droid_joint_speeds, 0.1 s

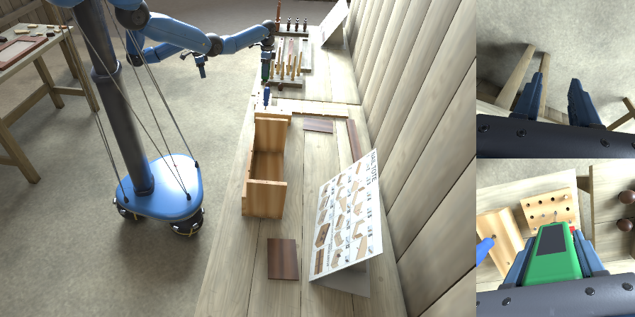R joints -25 52 44 0 -96 46, 647 52 198, 0 0 -100, 35 94 0, 46. L joints 5 -20 130 0 -103 -5, 329 238 120, 12 1 -99, 0 100 1, 36. Torso joints 717. Base. Camera 236 -1377 993, 13 71 -69, 98 -18 -1

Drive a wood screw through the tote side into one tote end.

[0.01, 0.01, -0.07, 0.00, 0.04, -0.01, 0.61, 0.00, 0.03, -0.03, 0.00, -0.01, 0.00, 0.61, -0.001, 0.000, 0.000, 0.00]
